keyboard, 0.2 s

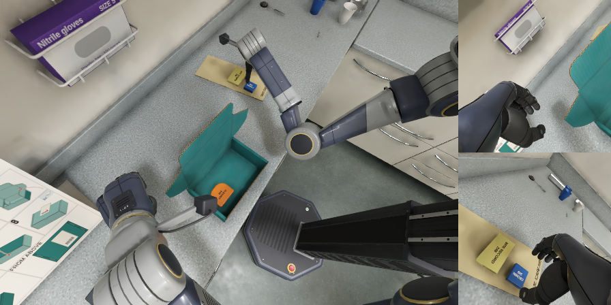R 128 600 606, 0 100 0, 46 -1 89, 62, tips 15 8 124, 21 86 125, 4 86 125, -13 86 121, -27 88 109. L -150 441 88, -10 98 14, 58 17 -79, 27, tips 15 -26 124, 21 -68 125, 4 -68 125, -13 -69 122, -27 -71 109. Base. Camera 694, 6 91 40, 100 -6 0

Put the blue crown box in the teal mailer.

R> d4 f31 w3 e1 x6 thumb 0 3 0 index 0 -2 0 ring 0 -1 0 little 0 -1 0
